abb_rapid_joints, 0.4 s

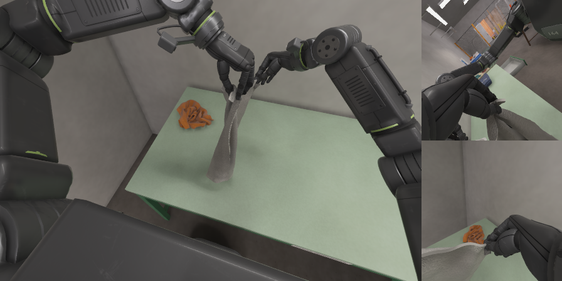R joints 71 23 -53 83 74 -68 35, 599 15 1276, -20 49 -85, 91 42 2, 0, tips 12 37 104, 19 42 105, 4 44 106, -10 38 102, -23 40 91. L joints 109 48 -91 109 133 -59 -38, 425 55 1347, -2 -17 -99, 7 98 -17, 2, tips 14 -29 106, 18 -44 106, 4 -43 106, -11 -39 103, -23 -40 92. Torso joints 925. Base. Head 17 54. Camera 125 22 1585, 55 17 -81, 29 -96 0
T_ROB_R: MoveAbsJ [70.5,22.5,-52.6,83.2,74.3,-67.8,35.2], vmax, fine, tool0;
T_ROB_R: g_MoveTo 0.0;
T_ROB_R: Set_thumb [12.2,37.1,104.5];
T_ROB_R: Set_index [18.8,41.7,105.4];
T_ROB_R: Set_middle [4.0,43.8,106.4];
T_ROB_R: Set_ring [-10.3,38.3,102.5];
T_ROB_R: Set_little [-22.8,39.8,91.3];
T_ROB_L: MoveAbsJ [108.9,48.1,-91.1,109.3,133.1,-59.1,-37.8], vmax, fine, tool0;
T_ROB_L: g_MoveTo 1.7;
T_ROB_L: Set_thumb [14.4,-29.0,105.6];
T_ROB_L: Set_index [18.0,-44.0,106.0];
T_ROB_L: Set_middle [3.9,-42.6,106.2];
T_ROB_L: Set_ring [-10.8,-39.2,103.2];
T_ROB_L: Set_little [-23.0,-39.7,91.8];
Set_torso [925.2];
Set_base [0.0,0.0,0.0];
Set_head [17.1,54.3];

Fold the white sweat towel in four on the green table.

T_ROB_R: MoveAbsJ [79.2,21.0,-57.2,74.8,83.6,-71.4,15.6], vmax, fine, tool0;
T_ROB_R: Set_thumb [18.9,74.4,79.8];
T_ROB_R: Set_index [14.3,19.2,92.8];
T_ROB_R: Set_middle [5.0,29.7,98.4];
T_ROB_R: Set_ring [-10.3,38.2,102.5];
T_ROB_R: Set_little [-22.7,39.8,91.3];
T_ROB_L: MoveAbsJ [110.6,46.3,-92.2,111.9,130.7,-57.0,-32.7], vmax, fine, tool0;
T_ROB_L: g_MoveTo 0.0;
T_ROB_L: Set_thumb [18.8,-71.2,80.3];
T_ROB_L: Set_index [15.0,-19.2,92.8];
T_ROB_L: Set_middle [4.3,-29.2,98.3];
T_ROB_L: Set_ring [-10.3,-37.7,102.4];
T_ROB_L: Set_little [-23.0,-40.2,91.7];
Set_base [-0.1,-0.1,0.0];
